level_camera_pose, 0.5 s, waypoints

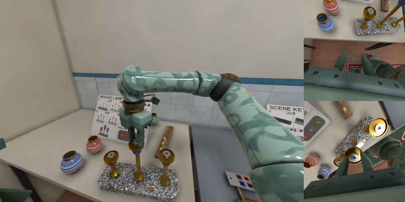R -56 257 293, 0 100 0, 76 0 -65, 35. L -289 301 139, 23 86 45, 89 0 -45, 45. Base. Head -36 20. Camera 481, 0 34 94, 100 0 0
R486564323500600500576500435035 L428575285523586545589500455045 B500500500 E500500

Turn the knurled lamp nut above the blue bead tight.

R486564323500600500590500545035
